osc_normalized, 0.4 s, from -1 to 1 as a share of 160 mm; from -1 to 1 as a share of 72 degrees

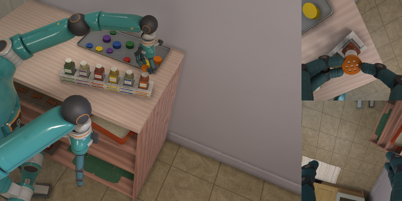R 510 -252 1150, 0 0 -100, 0 100 0, 126, tips 0 -75 146, 12 74 147, -12 74 147. L 664 289 1033, 1 0 -100, 60 -80 0, 29, tips 0 24 129, 12 -22 130, -12 -22 130. Base. Camera 666 -685 1947, 3 65 -76, 100 5 8

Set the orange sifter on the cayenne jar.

[0.000, 0.000, 0.000, 0.000, 0.000, 0.000, -1.00, 0.000, 0.000, 0.000, 0.000, 0.000, 0.000, 0.000, 0.000, 0.000, -0.002, 0.004, -0.162, -0.016, -0.010, 0.001, 0.78, 0.000, 0.000, 0.000, 0.000, 0.000, 0.000, 0.000, 0.000, 0.000, 0.000, 0.000, 0.000]
